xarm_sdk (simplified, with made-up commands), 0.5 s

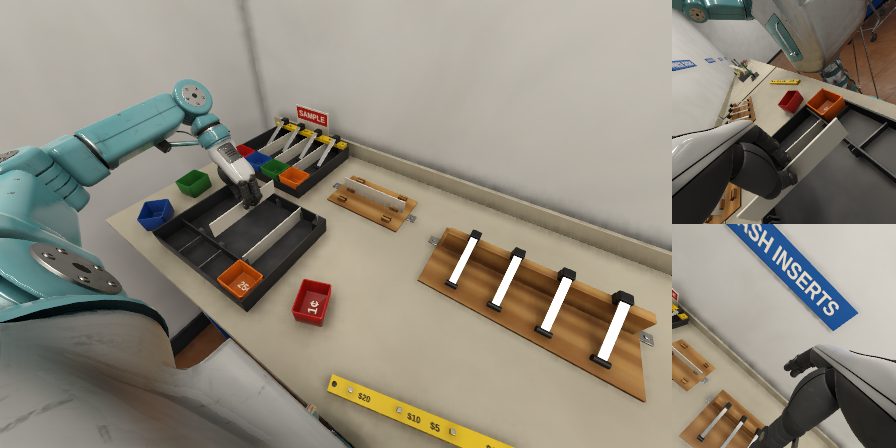R 512 12 487, 0 0 -100, 100 0 0, 96, tips 15 -12 123, 21 106 124, 4 106 125. L 378 475 94, 0 0 -100, -2 100 0, 0, tips 16 -41 123, 21 -52 124, 4 -52 125. Base. Camera 139 47 487, 56 40 -72, 58 -81 0
right.set_servo_cartesian([511.9, 12.1, 486.6, -179.8, -0.1, 90.0])
right.set_gripper_position(850)
right.move_thumb(15.0, -12.0, 123.1)
right.move_index(21.2, 105.6, 124.3)
right.move_middle(4.0, 106.3, 125.3)
left.set_servo_cartesian([377.6, 474.6, 93.9, -179.8, -0.2, -179.0])
left.set_gripper_position(0)
left.move_thumb(15.7, -40.5, 123.0)
left.move_index(21.0, -51.6, 124.1)
left.move_middle(4.5, -51.5, 124.8)
base.move(0.0, 0.0, 0.0)

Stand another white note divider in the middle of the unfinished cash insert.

right.set_servo_cartesian([511.9, 12.2, 486.6, -179.8, -0.1, 90.0])
left.set_servo_cartesian([380.7, 474.9, 70.8, -177.2, 0.8, -180.9])
left.move_thumb(21.6, -80.1, 98.2)
left.move_index(18.8, -26.0, 108.6)
left.move_middle(5.4, -33.6, 113.4)
